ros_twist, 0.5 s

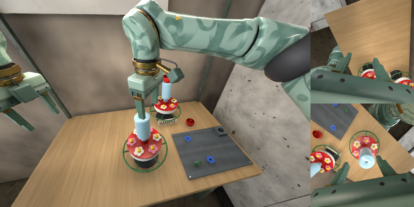R 421 22 323, 0 1 -100, -89 45 0, 75. L 378 340 316, 1 0 -100, 95 -32 1, 60. Base. Head 0 38. Camera 159 1 542, 79 0 -61, 0 -100 0

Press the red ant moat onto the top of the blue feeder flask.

right_twist: {linear: {x: 0.096, y: -0.145, z: -0.107}, angular: {x: 0.00, y: 0.01, z: -0.20}}
right_gripper: {position: 0.072}
left_twist: {linear: {x: 0.000, y: 0.000, z: 0.000}, angular: {x: 0.00, y: 0.00, z: 0.00}}
left_gripper: {position: 0.060}
cmd_vel: {linear: {x: 0.000, y: 0.000}, angular: {z: 0.000}}
head: {pan: 0.00, tilt: 0.00}
